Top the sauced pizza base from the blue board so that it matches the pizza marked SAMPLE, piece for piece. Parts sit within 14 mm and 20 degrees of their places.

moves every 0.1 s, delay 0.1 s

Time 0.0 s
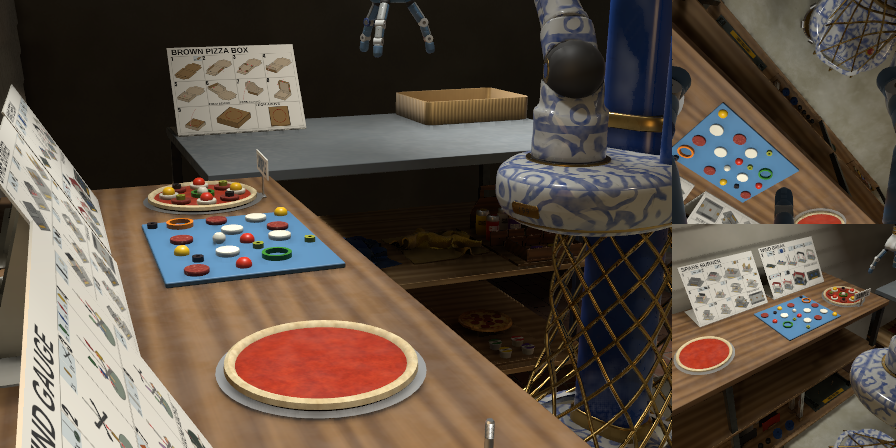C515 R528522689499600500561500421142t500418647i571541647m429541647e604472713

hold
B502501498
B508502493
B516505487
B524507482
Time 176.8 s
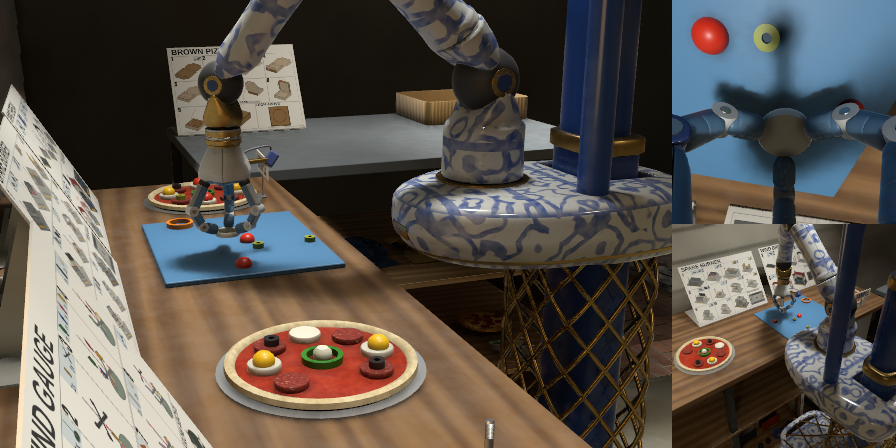C515 R453591598500600500504500400033t500476633i521513632m478513633e508469588

R518489453500496500500
R520490447500495500500
R521493445500495499500
R521495444500495499500
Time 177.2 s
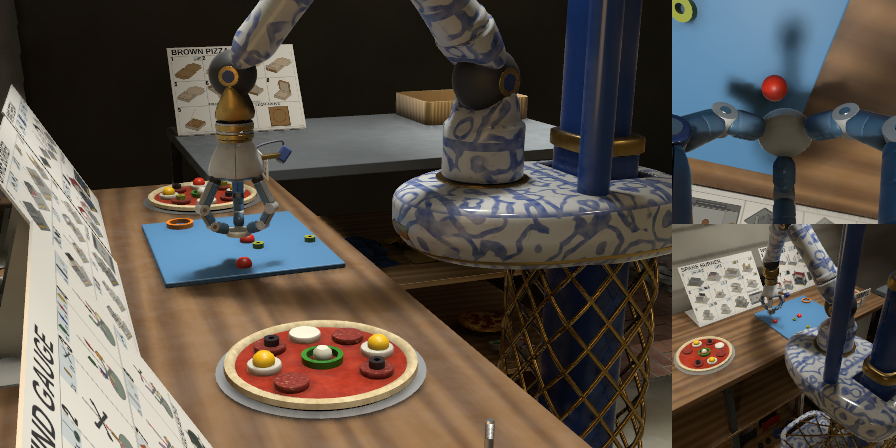C515 R460586578499600500509500400033t500476633i521513632m478513633e518465580

R521496444500494500500e520501478
R522497444500493500500e519503478
R522499444500493500500e516504479
R521500444499493500500e514506479
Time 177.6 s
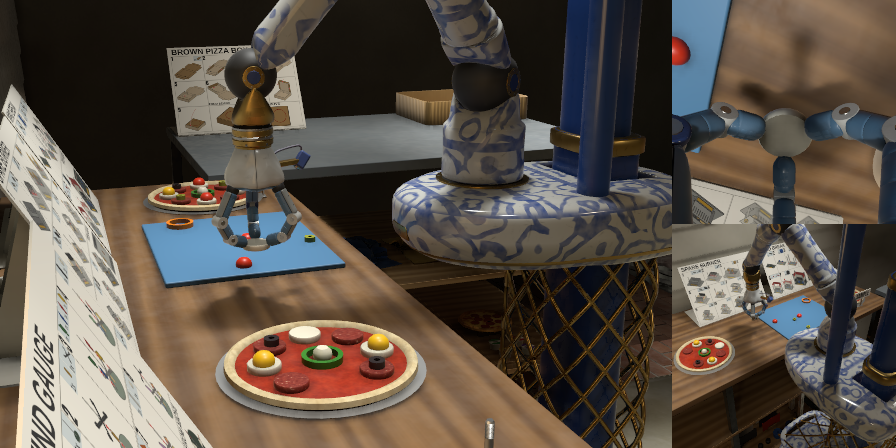C515 R470584553500600501518501402033t500476633i521513632m478513633e526465570

R521500444499493499500
R522500444499493499500
R521501444499493500500
R521501444499493500500
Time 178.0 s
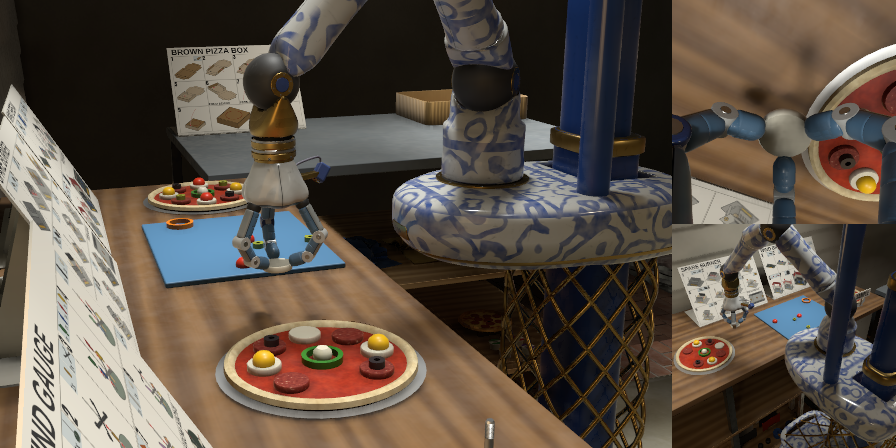C515 R479584528500600500529500404033t500476633i521513632m478513633e532469560

R522503444500494500500e512518475
R521505445500494500500e512521474
R521507445499494500500e509524476
R521509446499495500500
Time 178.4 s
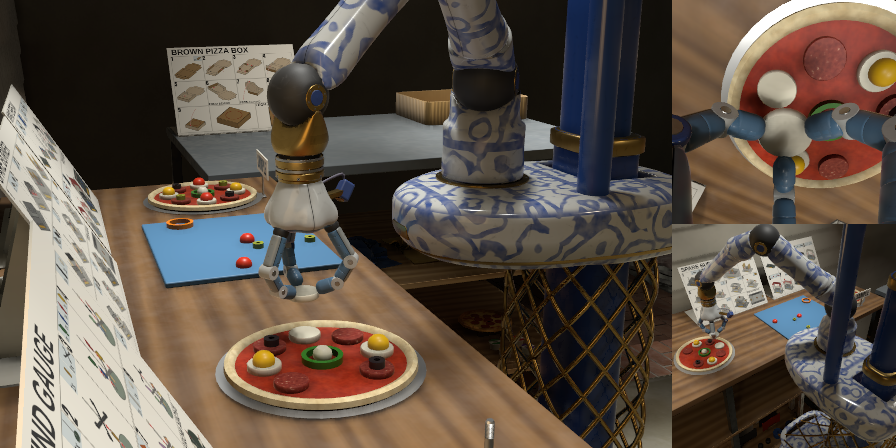C515 R489586503500600501538501408033t500476633i521513632m478513633e537477549

R520511450499496500500
R516513457499497501500
R512516467
R509519477
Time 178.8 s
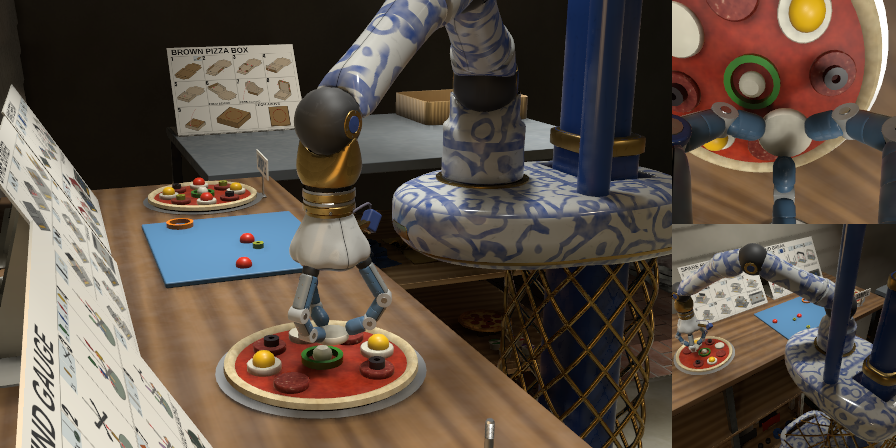C515 R497590481500600501544501410033t500476633i521513632m478513633e539491539

R504521487
R500520496
R499514500
R499509501t500505497i495497497m505497497
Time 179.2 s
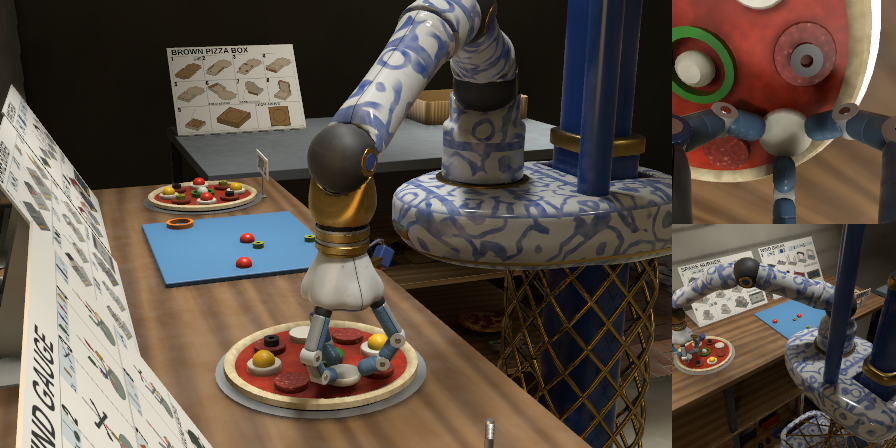C515 R500599474500600501544501410033t500476633i521513632m478513633e539500535

R499504501t500502499i498499499m502499499
Rt500499500i501500500m499500500
R500501501t500498500i501501500m499501500
Rt500497500i502501500m498501500
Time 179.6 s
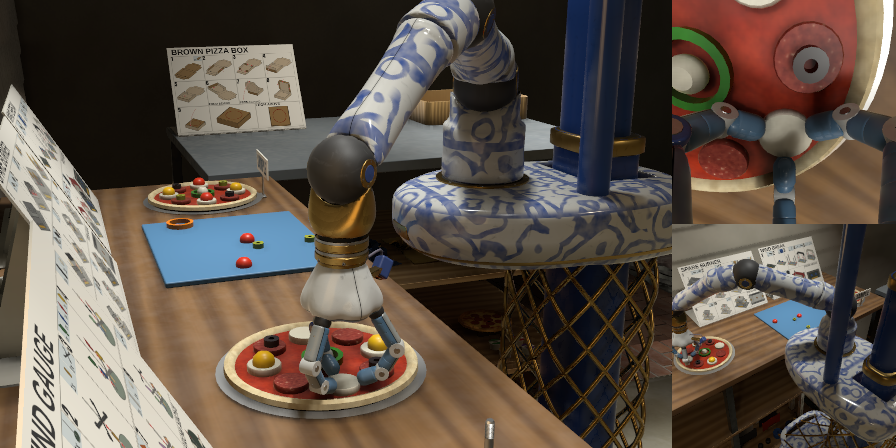C515 R500601474500600500544500410034t500476633i522513632m478513632e538500535

Rt500497500i503502500m497502500
Rt500496500i504502500m496502500
Rt500496500
hold
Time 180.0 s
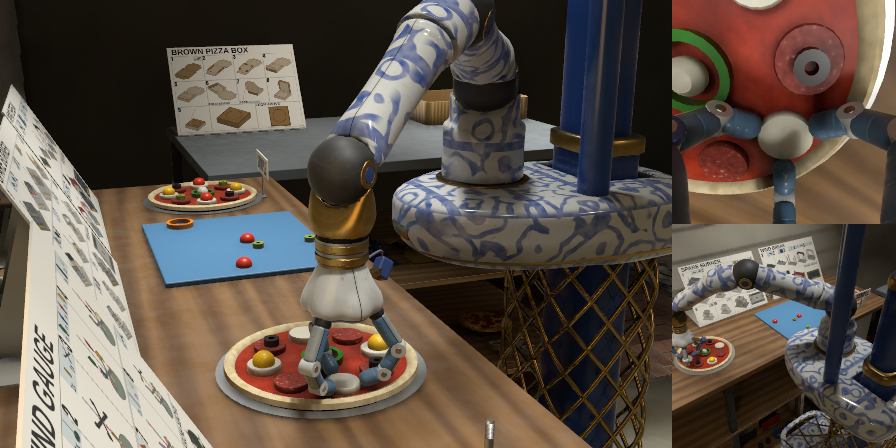C515 R500602474500600500544500410042t500472633i525515632m475515632e539500535

hold
hold
hold
R500490500
R499480502i498498500m502499500
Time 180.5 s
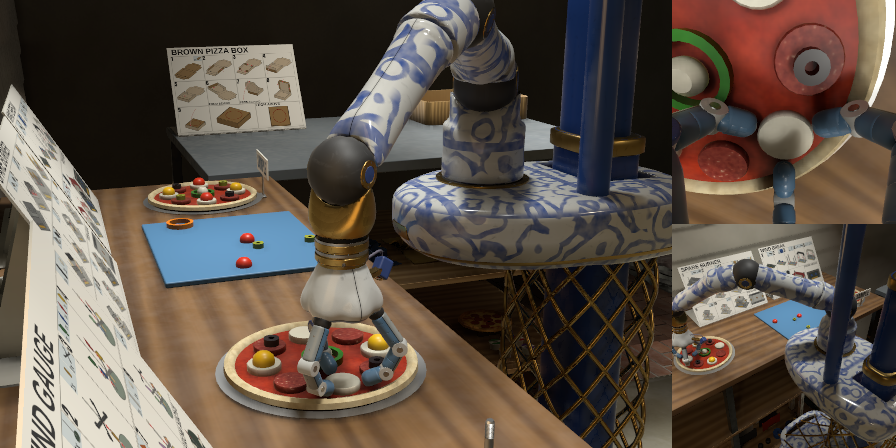C515 R500602474500600500544500410045t500470633i526516632m473516632e539500535

R496474513500501500500t500503500i496497500m504498500
R493473527500502499500e504468515
R489477542500505499500t500504500i496498500m504498500
R486483553500508500500t500505500i497498500m504498500
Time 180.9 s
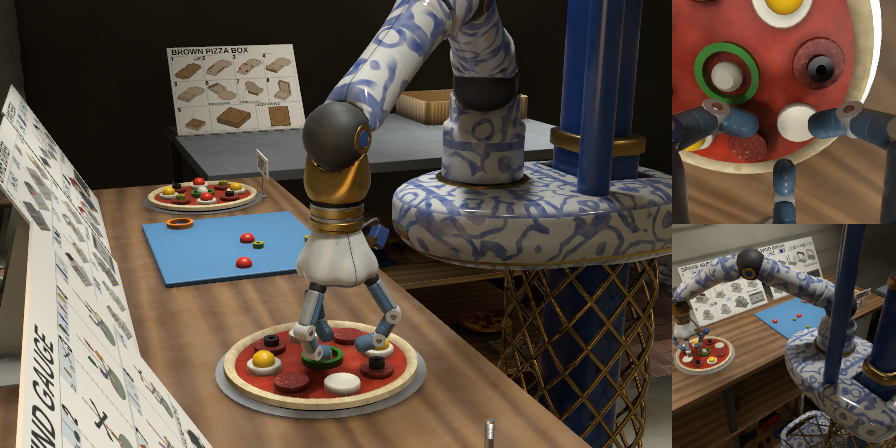C515 R498591480500600500543500410039t500472633i523513632m476514632e540490539

R484488558501510500500t500502499i498499499m502499499
R484491559501512500500t500501500i499499500m501499500
R484493558501513500500t500499500m501499500e497476523
R484495559501514499500t500501499i496498499m503498499e497480522
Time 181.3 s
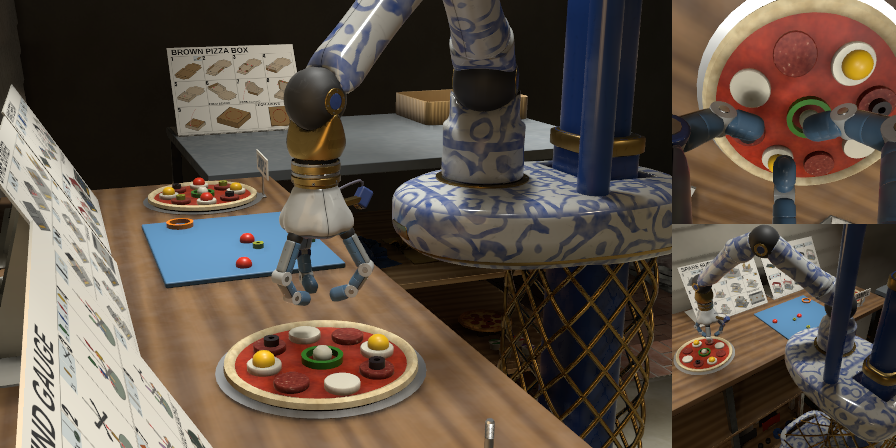C515 R492586505500600499529499404032t500475632i521512632m479512632e539475551

R484497560501515499500t500499500i500500501m500500501
R484499559501516500500t500502499i497499499m502499499
R484499559501516500500t500501501i501501501m499500501
R484500559501516500500t500502500i498499499m502499499
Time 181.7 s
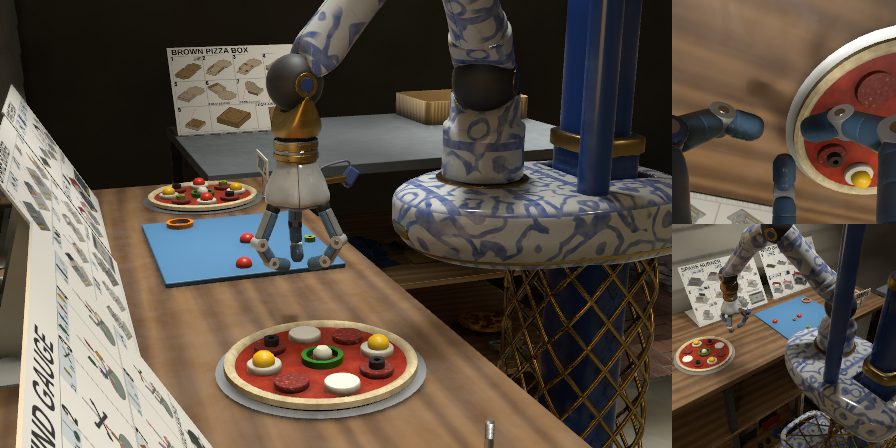C515 R485584531500600499507499400030t500475632i519511632m480512632e536466562

R484500559501516500500t500501501i501501501m499500501e491492517
R484500559501516500500e490494516
R485500558501515499500e487496517
R484501559501514500500
